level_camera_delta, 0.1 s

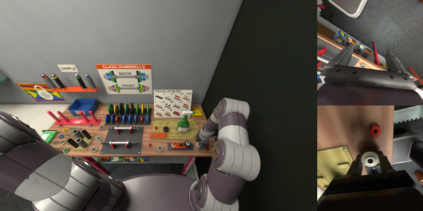R 303 767 359, 0 100 0, 0 0 -100, 48. L -402 638 141, 0 100 0, -91 0 -42, 94. Base. Camera 1541, 0 70 71, 100 0 0

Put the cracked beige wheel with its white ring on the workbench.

R500510501501500500490 L500500500 B500500500
